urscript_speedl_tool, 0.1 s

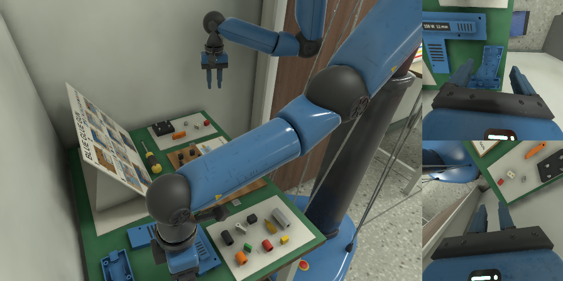R 6 475 945, 0 100 0, -100 0 -10, 27. L -63 540 260, 0 100 0, 32 0 -95, 81. Base. Camera 1432, -1 62 78, 100 1 0

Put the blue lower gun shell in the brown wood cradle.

speedl(in_tool([0.000, -0.003, 0.022, 0.00, 0.00, 0.00]), a=5) # right
rq_move(181) # right
speedl(in_tool([-0.001, 0.000, 0.028, 0.00, 0.00, 0.00]), a=5) # left
rq_move(35) # left
set_base([0.000, 0.000, 0.00])
